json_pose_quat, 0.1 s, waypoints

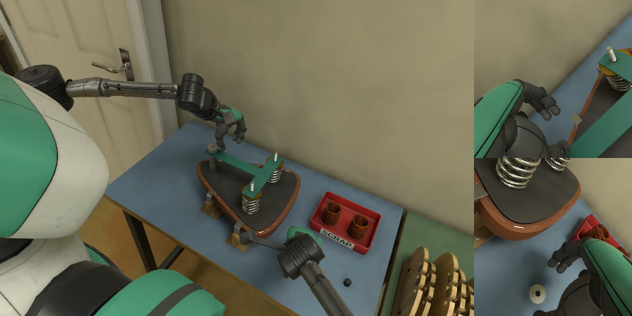R 417 -246 844, -1 -2 -100, 98 20 -1, 61, tips 15 9 124, 24 84 125, 6 84 125, -10 40 66, -21 39 60. L 570 27 973, 0 1 -100, -98 22 0, 36, tips 15 -24 124, 23 -74 125, 6 -75 126, -10 -40 66, -21 -39 60. Base. Camera 36 -315 1514, 62 37 -69, 53 -85 2
{"right": {"position": [0.417, -0.246, 0.844], "rotation": [0.001, 0.633, 0.774, -0.009], "gripper": 0.061, "thumb": [0.015, 0.009, 0.124], "index": [0.024, 0.084, 0.125], "middle": [0.006, 0.084, 0.125], "ring": [-0.010, 0.040, 0.066], "little": [-0.021, 0.039, 0.060]}, "left": {"position": [0.570, 0.027, 0.973], "rotation": [0.002, -0.625, 0.781, 0.002], "gripper": 0.036, "thumb": [0.015, -0.024, 0.124], "index": [0.023, -0.074, 0.125], "middle": [0.006, -0.075, 0.126], "ring": [-0.010, -0.040, 0.066], "little": [-0.021, -0.039, 0.060]}, "base": [0.000, 0.000, 0.000]}

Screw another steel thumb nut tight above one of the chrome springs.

{"right": {"position": [0.416, -0.246, 0.845], "index": [0.024, 0.085, 0.125], "middle": [0.006, 0.085, 0.125], "ring": [-0.010, 0.039, 0.065], "little": [-0.021, 0.040, 0.059]}, "left": {"position": [0.540, 0.028, 0.974], "rotation": [0.003, -0.626, 0.780, 0.002], "gripper": 0.038, "thumb": [0.015, -0.021, 0.125]}, "base": [0.000, 0.000, 0.001]}
